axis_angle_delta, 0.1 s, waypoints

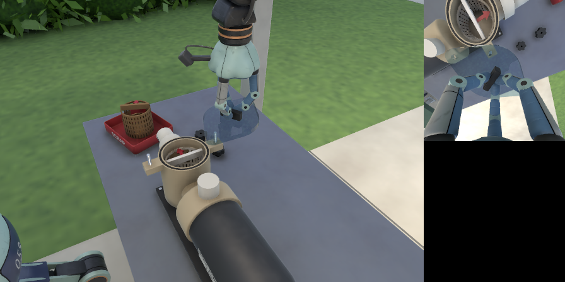R 520 -24 891, 0 1 -100, 84 54 0, 6, tips 0 -16 146, 6 5 143, -6 5 143. Base. Camera 242 -492 1248, 34 70 -63, 89 -45 -2

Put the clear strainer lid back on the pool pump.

position: -9.5 0.8 -0.4; rotation: 0.01 0.03 -1.00 26.6; gripper: 1.2; thumb: 0.0 2.9 -1.9; index: -0.8 -2.1 -1.1; middle: 0.8 -2.0 -1.1
base: 0.0 0.0 0.0
